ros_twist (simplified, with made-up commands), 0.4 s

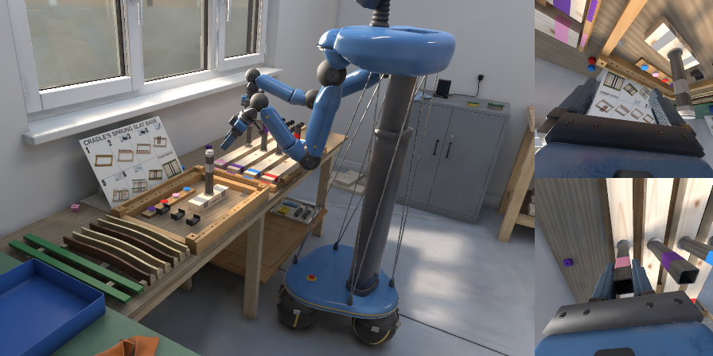R 604 114 184, 0 0 -100, -93 -38 0, 30. L 386 475 201, 44 37 -82, -65 76 0, 94. Base. Camera -824 1576 790, 60 -68 -41, -73 -68 7

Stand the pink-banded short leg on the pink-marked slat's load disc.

right_twist: {linear: {x: -0.001, y: 0.000, z: -0.014}, angular: {x: 0.00, y: 0.00, z: 0.00}}
right_gripper: {position: 0.000}
left_twist: {linear: {x: 0.000, y: 0.000, z: 0.000}, angular: {x: 0.00, y: 0.00, z: 0.00}}
left_gripper: {position: 0.094}
cmd_vel: {linear: {x: 0.000, y: 0.000}, angular: {z: 0.000}}
